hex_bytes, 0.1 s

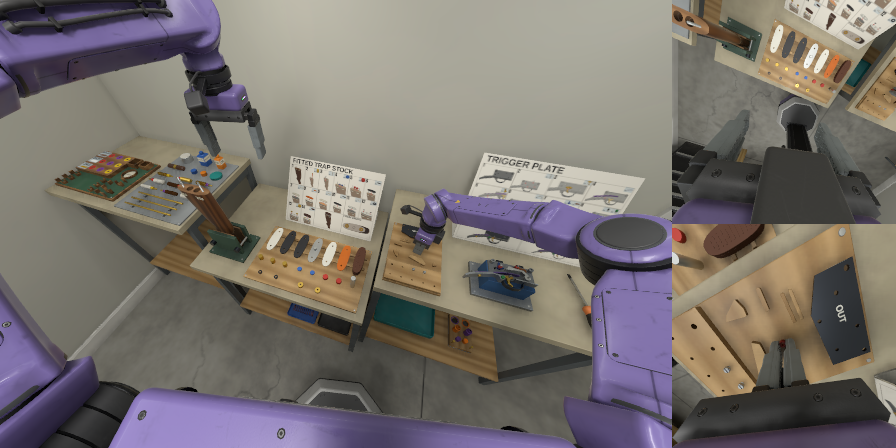R 282 643 429, 0 100 0, 55 0 84, 8. L -215 272 440, 0 100 0, 100 0 -9, 94. Base. Camera 1529, 0 77 64, 100 0 0

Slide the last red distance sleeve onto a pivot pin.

7FA7F77BE800800800FFD800800800800800800000800800800
